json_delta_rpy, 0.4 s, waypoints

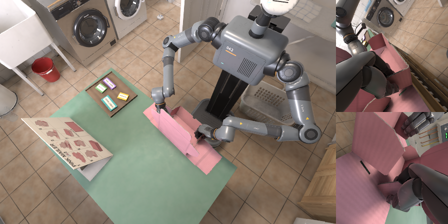R 521 -194 25, 46 -5 -89, 11 99 1, 0, tips 15 39 122, 24 52 125, 6 52 123, -13 52 120. L 447 49 62, 25 -3 -97, 20 98 2, 1, tips 16 -35 124, 24 -53 125, 6 -52 125, -13 -53 121. Base. Camera 834 98 1124, -33 -26 -91, -61 79 -1

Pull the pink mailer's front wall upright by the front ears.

{"right": {"position": {"x": 1.1, "y": -4.7, "z": -7.6}, "rotation": {"roll": 0.2, "pitch": 3.2, "yaw": 0.1}, "thumb": {"thumb_x": 5.2, "thumb_y": 26.8, "thumb_z": -12.2}, "index": {"index_x": -1.5, "index_y": -18.5, "index_z": -8.4}, "middle": {"middle_x": 0.0, "middle_y": -6.0, "middle_z": -2.8}, "ring": {"ring_x": 0.0, "ring_y": -1.3, "ring_z": -0.1}}, "left": {"position": {"x": 20.2, "y": -3.4, "z": -9.0}, "rotation": {"roll": 1.7, "pitch": 10.9, "yaw": 0.3}, "grip": 0.00, "thumb": {"thumb_x": 4.3, "thumb_y": -31.8, "thumb_z": -14.7}, "index": {"index_x": -1.1, "index_y": 14.8, "index_z": -7.4}, "middle": {"middle_x": 0.0, "middle_y": 8.8, "middle_z": -5.2}, "ring": {"ring_x": 0.0, "ring_y": 5.1, "ring_z": -2.1}}}
